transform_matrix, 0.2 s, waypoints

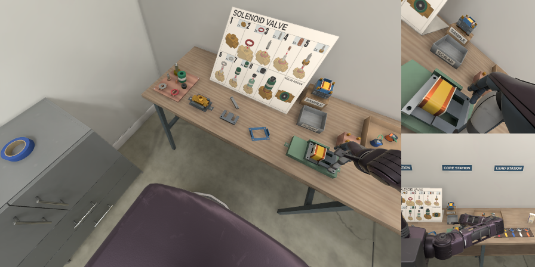R 499 -254 751, 1 3 -100, 99 -11 1, 68, tips 13 -8 104, 17 85 105, 4 60 99, -8 34 55, -18 33 50. Base. Camera 107 33 1236, 42 26 -87, 53 -85 0
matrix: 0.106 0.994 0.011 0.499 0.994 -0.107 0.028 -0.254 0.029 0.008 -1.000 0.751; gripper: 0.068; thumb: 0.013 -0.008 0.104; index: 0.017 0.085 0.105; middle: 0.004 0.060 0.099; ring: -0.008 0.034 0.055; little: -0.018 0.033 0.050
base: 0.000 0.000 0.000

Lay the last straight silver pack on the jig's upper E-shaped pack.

matrix: 0.110 0.994 0.008 0.499 0.994 -0.110 0.021 -0.254 0.021 0.006 -1.000 0.751; gripper: 0.061; thumb: 0.012 -0.011 0.103; index: 0.014 0.089 0.105; middle: 0.005 0.036 0.066
